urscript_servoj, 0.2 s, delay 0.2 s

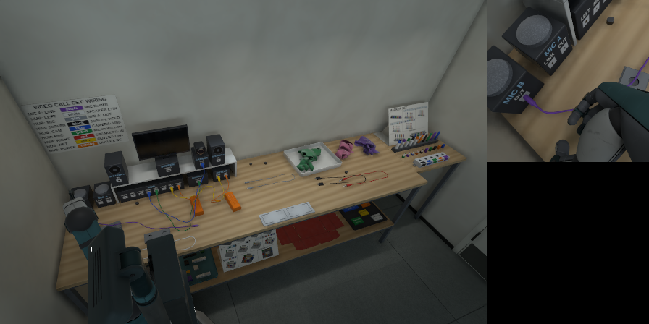R joints 69 37 92 20 115, 321 -621 118, 73 -38 -57, -67 -27 -69, 14, tips 17 26 107, 17 68 108, 6 43 74. Torso joints 575. Base. Camera -161 493 1282, -29 -70 -66, -93 36 3
servoj([1.2087, 0.6533, 1.6094, 0.3565, 1.9985])
rq_move(217)
set_thumb([0.017, 0.026, 0.107])
set_index([0.017, 0.068, 0.108])
set_middle([0.006, 0.043, 0.074])
set_torso([0.575])
set_base([0.000, 0.000, 0.0000])

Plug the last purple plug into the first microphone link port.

servoj([1.2293, 0.4433, 1.8571, 0.2686, 1.4769])
set_index([0.017, 0.068, 0.107])
set_middle([0.006, 0.044, 0.074])
set_base([0.000, 0.000, -0.0001])
